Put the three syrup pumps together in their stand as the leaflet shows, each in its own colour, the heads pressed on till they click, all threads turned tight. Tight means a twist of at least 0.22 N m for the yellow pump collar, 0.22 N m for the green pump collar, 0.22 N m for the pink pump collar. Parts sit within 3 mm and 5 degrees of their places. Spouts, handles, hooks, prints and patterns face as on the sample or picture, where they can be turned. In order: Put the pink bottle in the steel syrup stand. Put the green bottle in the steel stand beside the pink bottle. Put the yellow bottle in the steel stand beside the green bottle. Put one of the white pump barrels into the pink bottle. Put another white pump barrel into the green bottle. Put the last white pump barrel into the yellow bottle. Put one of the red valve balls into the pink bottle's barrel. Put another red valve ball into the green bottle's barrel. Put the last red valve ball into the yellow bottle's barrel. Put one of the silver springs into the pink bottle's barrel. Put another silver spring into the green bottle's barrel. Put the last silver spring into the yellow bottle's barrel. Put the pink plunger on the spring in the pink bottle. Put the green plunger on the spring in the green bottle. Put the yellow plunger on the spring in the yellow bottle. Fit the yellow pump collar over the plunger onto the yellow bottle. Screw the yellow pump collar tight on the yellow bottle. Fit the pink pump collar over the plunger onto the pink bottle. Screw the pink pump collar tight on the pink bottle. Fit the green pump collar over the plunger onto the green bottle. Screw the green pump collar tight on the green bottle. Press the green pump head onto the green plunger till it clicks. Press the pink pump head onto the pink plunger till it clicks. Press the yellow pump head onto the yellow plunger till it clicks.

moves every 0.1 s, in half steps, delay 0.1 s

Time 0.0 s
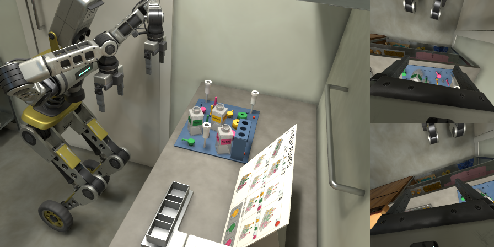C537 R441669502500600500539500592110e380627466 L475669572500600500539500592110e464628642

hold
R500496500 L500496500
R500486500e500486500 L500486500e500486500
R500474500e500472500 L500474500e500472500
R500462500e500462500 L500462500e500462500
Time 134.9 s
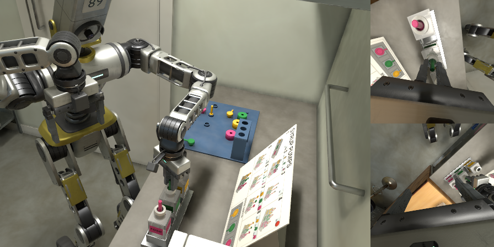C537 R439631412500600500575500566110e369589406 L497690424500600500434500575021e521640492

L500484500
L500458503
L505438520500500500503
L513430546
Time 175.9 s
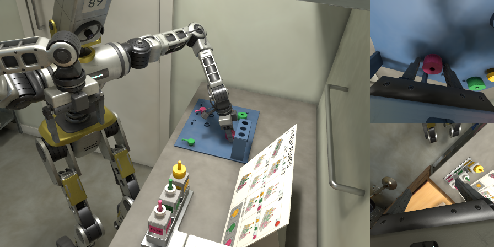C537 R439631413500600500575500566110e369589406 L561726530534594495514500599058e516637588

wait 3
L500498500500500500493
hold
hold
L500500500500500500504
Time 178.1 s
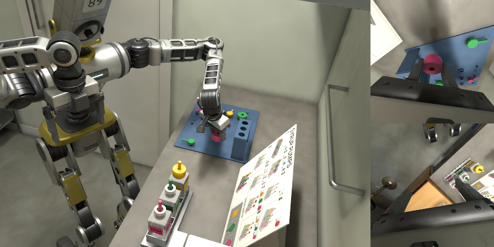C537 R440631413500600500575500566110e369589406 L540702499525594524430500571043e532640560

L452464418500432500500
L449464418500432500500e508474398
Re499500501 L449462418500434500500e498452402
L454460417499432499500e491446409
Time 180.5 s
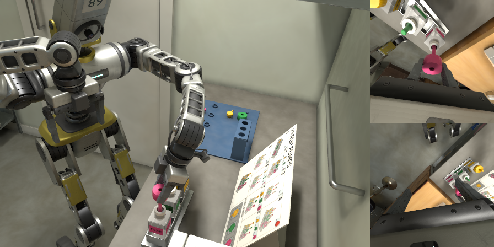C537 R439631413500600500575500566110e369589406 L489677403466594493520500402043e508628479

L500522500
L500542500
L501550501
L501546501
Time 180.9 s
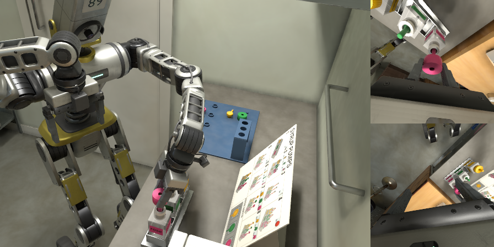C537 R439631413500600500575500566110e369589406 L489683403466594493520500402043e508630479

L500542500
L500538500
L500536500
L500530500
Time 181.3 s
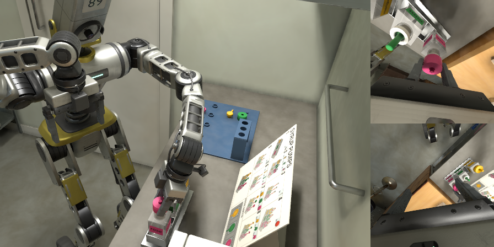C537 R439631413500600500575500566110e369589406 L489692403466594493520500402043e509635479

L500518500
hold
hold
hold
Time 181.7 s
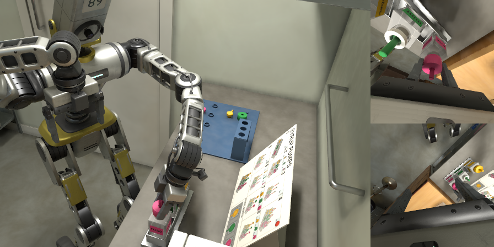C537 R439631413500600500575500566110e369589406 L489695403466594493520500402043e508637479

L503504500503500486510
L503504500505500473509
L500502500506498469500
L503498500506498469500
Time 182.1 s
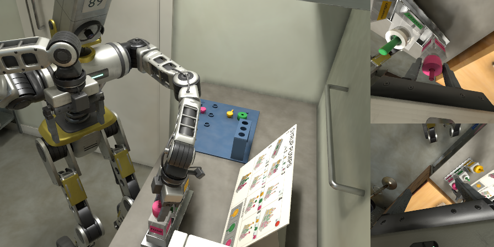C537 R439631412500600500575500566110e369589406 L489695403478597495520500402052e507635478

L504498502506498469500
L504498502506498472500
L501500501503500483500
L500500500502508493486
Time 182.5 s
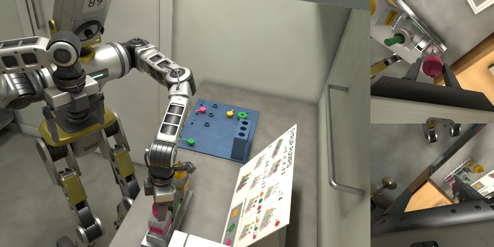C537 R439631413500600500575500566110e369589406 L490695404499600500522500402052e502631475

L500502500501546499500
L500502500500586500500
L500502500500606500500
L500502500500610500493
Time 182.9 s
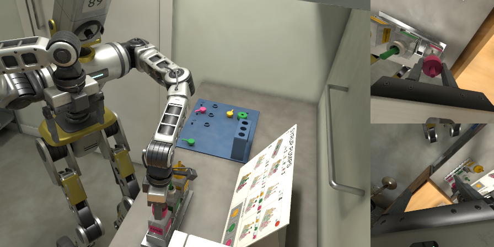C537 R439631413500600500575500566110e369589406 L490695404500600500479500402043e501631474

L500502500500612500500
L500502500500612500504
L500502500500612500500
L500502500500612500500
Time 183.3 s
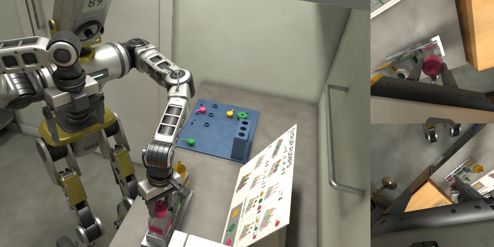C537 R439631413500600500575500566110e369589406 L490695404500600500414500449043e501632474

L500502500500610500500
L499502499500610500500
L499502499500612500500
L499502499500612500500
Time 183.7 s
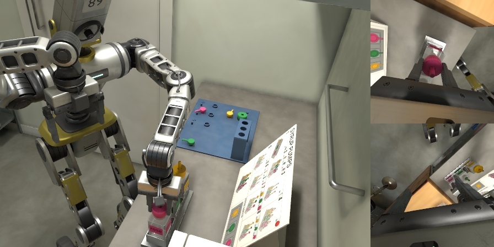C537 R439631413500600500575500566110e369589406 L490695404500600500404500528043e502633475

L500502500500612500500
L500502500500612500500
L500502500500610500500
L500502500501610501500
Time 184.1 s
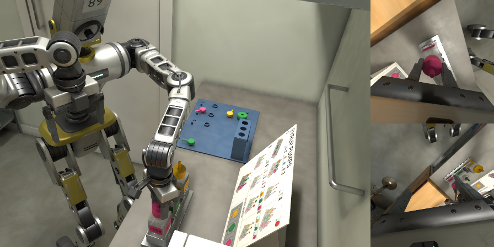C537 R439631413500600500575500566110e369589406 L490695404500600500456501590043e502634475

L500502500500612500500
L500502500500612500500
L500502500500612500500
L500502500500610500500
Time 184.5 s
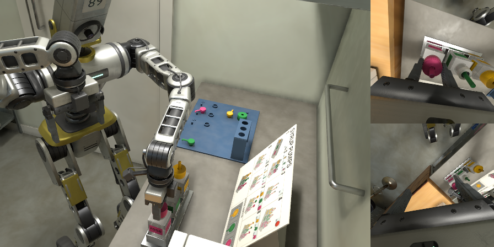C537 R439631413500600500575500566110e369589406 L490695404500600500536500593043e502635475

L500502500500610500500
L500502500500612500500
L500502500500612500500
L500502500500604500500
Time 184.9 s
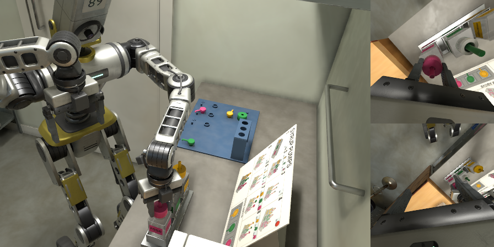C537 R439631413500600500575500566110e369589406 L490696404500600500593500537043e502635475

L500502500500566500500
hold
hold
hold
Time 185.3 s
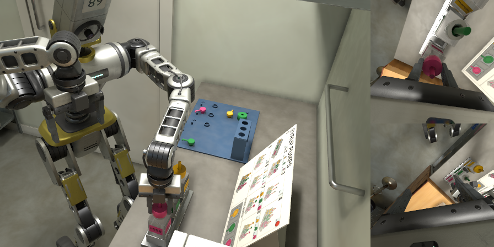C537 R439631413500600500575500566110e369589406 L490696404500600500600500498043e502636475

L500500500500454500510
L500500500500408500509
L500500500500390500500
L500500500500390500500
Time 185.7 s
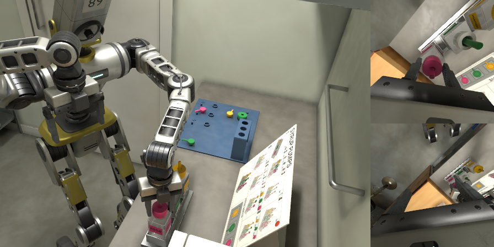C537 R439631413500600500575500566110e369589406 L490696404500600500592500540052e502636475

L500500500500390500500
L499500499500390500500
L499500499500390500500
L500500500500388500500
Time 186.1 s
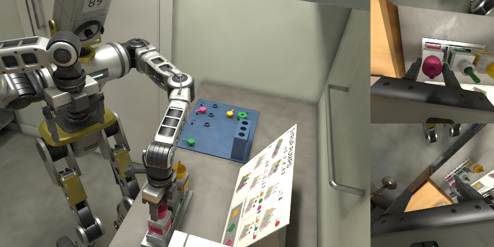C537 R439631413500600500575500566110e369589406 L490696404500600500533500594052e502635475

L500498500500388500500
L500498500500390500500
L500500500500390500500e497490497
L500500500500390500500
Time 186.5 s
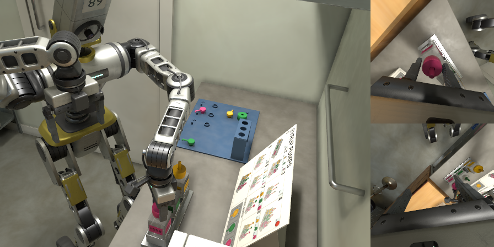C537 R439631413500600500575500566110e369589406 L490696404500600500453500588052e502635475

L500500500500390500500
L500502500500390500500
L500500500500388500500
L500500500500388500500
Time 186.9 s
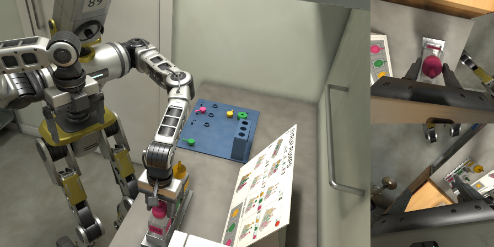C537 R439631413500600500575500566110e369589406 L490696404500600500403500526052e502633474

L500500500500390500500
L500500500500390500500
L500500500500390500500
L500500500500388500500
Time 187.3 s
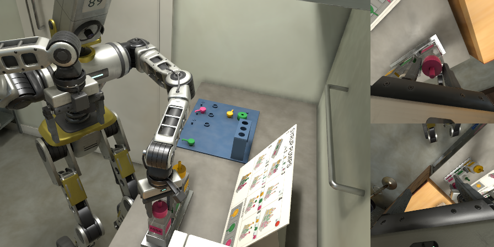C537 R439631413500600500575500566110e369589406 L490696404500600500415500447052e502633474

L500500500500388500500
L500500500500390500500
L500500500500390500500
L500500500500396500500
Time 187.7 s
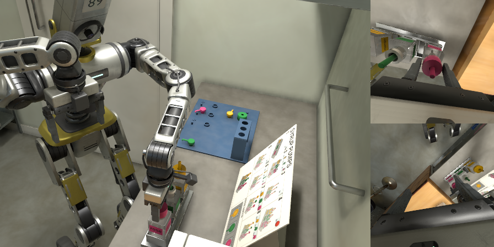C537 R439631413500600500575500566110e369589406 L490696404500600500481500402052e502632474

L500500500500434500500
L500500500500484500486
L500500500500542500500
L500500500500588500500
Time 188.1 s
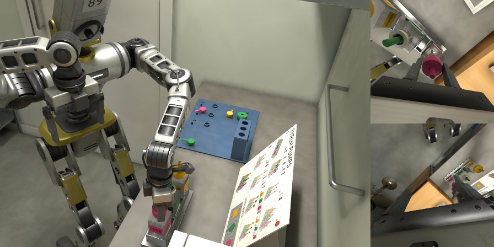C537 R439631413500600500575500566110e369589406 L490696404500600500515500401043e502631474

L500500500500608500500
L500500500501612499500
L500500500501612499493
L500500500500610500504
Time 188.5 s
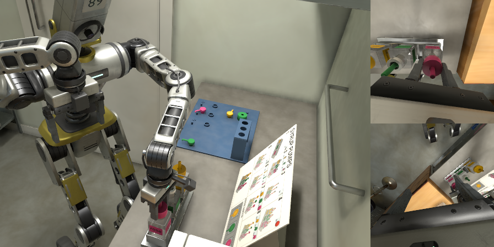C537 R439631413500600500575500566110e369589406 L490696404500600500440500420043e502633474

L501500501500610500500
L501500501500612500500
L500500500500612500500
L501500499500610500500
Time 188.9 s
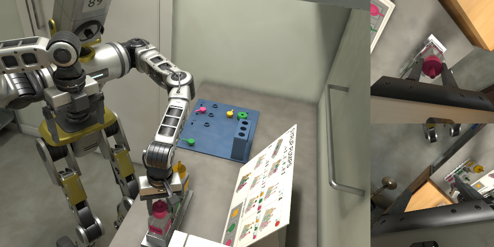C537 R439631413500600500575500566110e369589406 L490696404500600500401500489043e502634475

L501500499500610500500
L500500500499612499500
L500500500499612499500
L500500500500612500500
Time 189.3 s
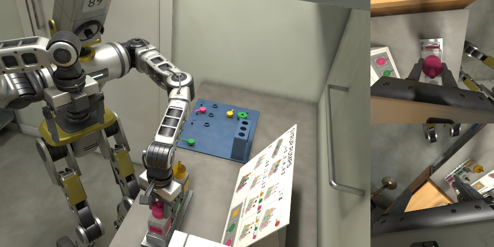C537 R439631413500600500575500566110e369589406 L490696404500600500424500565043e502634475

L501500499500612500500
L499500499500610500500
L499500499500610500500
L500500500500612500500
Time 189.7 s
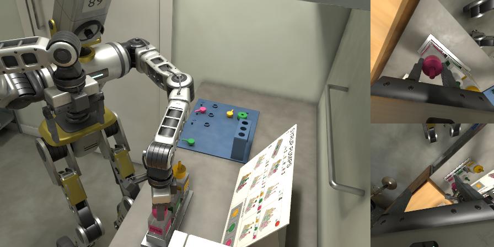C537 R439631413500600500575500566110e369589406 L490696404500600501496499600043e502635474

L500500500499612501500
L500500500499612501500
L499500499500610500500
L499500499500610500500
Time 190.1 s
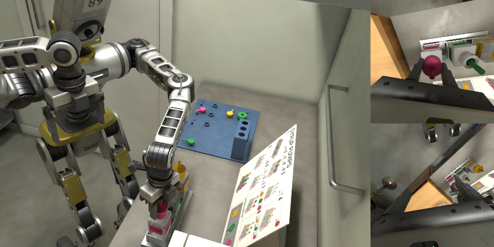C537 R440631413500600500575500566110e369589406 L490696404500600500571500570043e502636475

L499500499500612500500
L500500500499604501500
L500500500499566501500
hold
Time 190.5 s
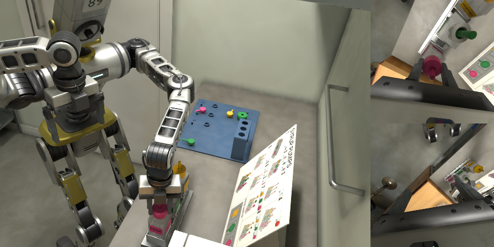C537 R439631413500600500575500566110e369589406 L490696404500600500600500502043e502636475

L499500499500504500500
hold
hold
L500500500499454501510
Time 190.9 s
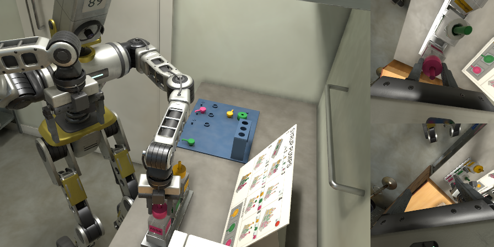C537 R439631413500600500575500566110e369589406 L490696404500600500600500497043e502636475

L500500500499408501500
L500500500500390500500
L500500500500390500500
L500500500500390500500
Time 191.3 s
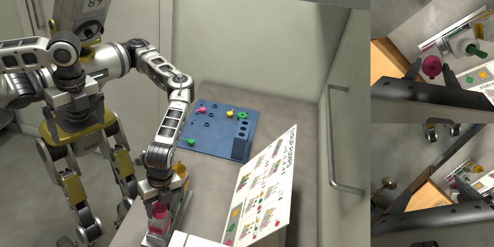C537 R439631413500600500575500566110e369589406 L490696404500600500582500557053e502636475

Re499500501 L501500501500388500500e500492500
L500500500500388500500
L500500500500390500500
L500500500499390501500
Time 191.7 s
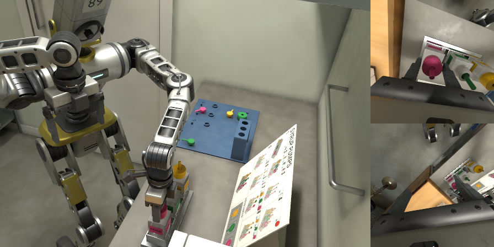C537 R439631413500600500575500566110e369589406 L490696404500600500514500599053e502635474

L500500500500388500500
L500500500500388500500
L500500500500390500500
L501500501500390500500
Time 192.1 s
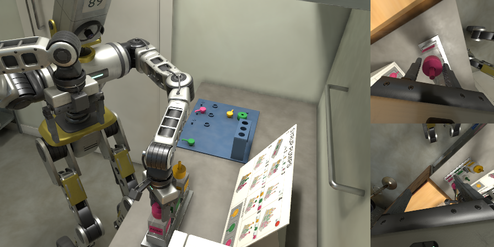C537 R439631413500600500575500566110e369589406 L490696404500600500436500577053e502635474

L500500500500388500500
L500500500500388500500
L500500500500390500500
L500500500500390500500
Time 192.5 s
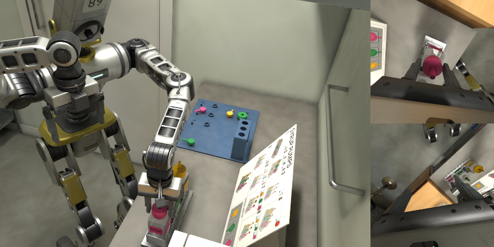C537 R439631413500600500575500566110e369589406 L490696404500600500400500506053e502634474

L500500500500390500500
L500500500500388500500
L500500500500388500500
L500500500500390500500
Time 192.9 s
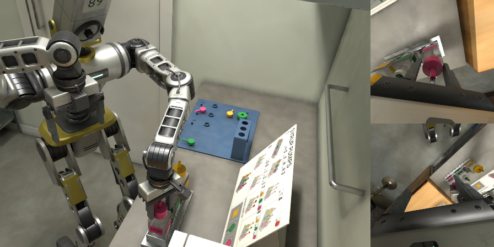C537 R439631413500600500575500566110e369589406 L490696404500600500428500431053e502634474

L500500500500390500500e497488497
L500500500500388500500
L499498499500396500500
L500500500500436500500
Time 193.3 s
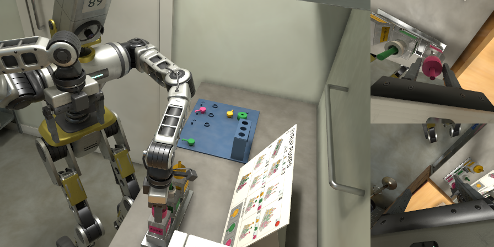C537 R439631413500600500575500566110e369589406 L490696404500600500502500400053e501632474

L500500500501484499485
L501500501501542499500
L500500500500588500500
L500500500500606500500
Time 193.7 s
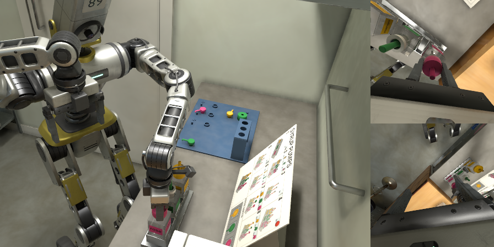C537 R439631413500600500575500566110e369589406 L490696404500600500498500400042e501632474

L500500500500610500500
L500500500500612500494
L500500500500612500500
L500500500500612500500
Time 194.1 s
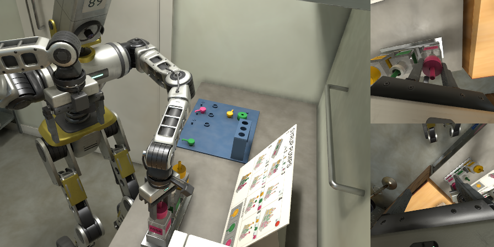C537 R439631413500600500575500566110e369589406 L490696404500600500426500433042e502633474

L500500500500610500500
L500500500500610500500
L500500500500612500500
L500500500500612500500
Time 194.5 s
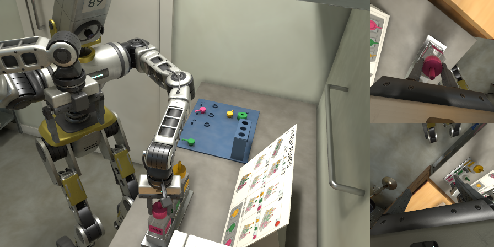C537 R439631413500600500575500566110e369589406 L490697404500600500400500509042e502634475

L500500500500610500500
L500500500500610500500
L500500500500612500500
L500500500500612500500
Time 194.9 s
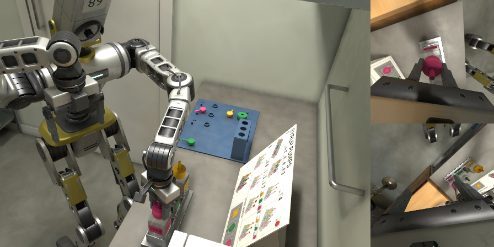C537 R439631413500600500575500566110e369589406 L490697404500600500439500579042e502635475

L500500500500612500500
L500500500500612500500
L500500500499610499500
L500500500499610499500
